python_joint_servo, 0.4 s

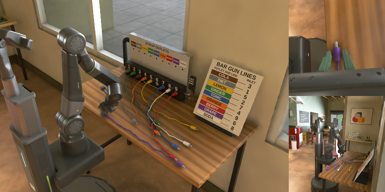R joints 7 17 121 39 53 -123, 307 32 21, 1 50 -87, 100 -1 0, 27. Torso joints 334. Base. Camera -513 -1095 1061, 59 58 -56, 70 -72 0
arm.servo_j([0.116, 0.292, 2.106, 0.672, 0.924, -2.142])
arm.gripper.move(0.027)
torso.move(0.334)
base.move(0.000, 0.000, 0.000)

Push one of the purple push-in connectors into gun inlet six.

arm.servo_j([0.114, 0.268, 2.099, 0.659, 0.947, -2.117])
arm.gripper.move(0.000)
